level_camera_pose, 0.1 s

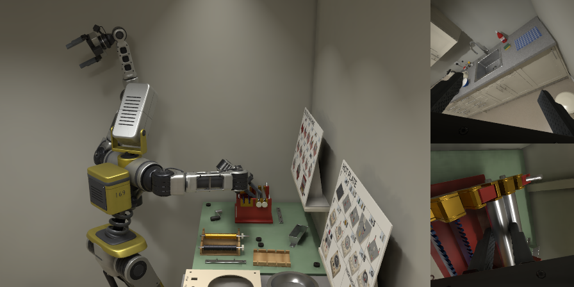R 189 846 1957, 75 66 -3, 66 -75 -3, 23. L -602 182 1932, -89 42 -20, 21 75 63, 110. Base. Camera 1806, 0 29 96, 100 1 0
R547712739575566497566425497023 L349545733411542480521575563110 B500500500

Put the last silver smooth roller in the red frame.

R547712739574567496567426497037 L350545733
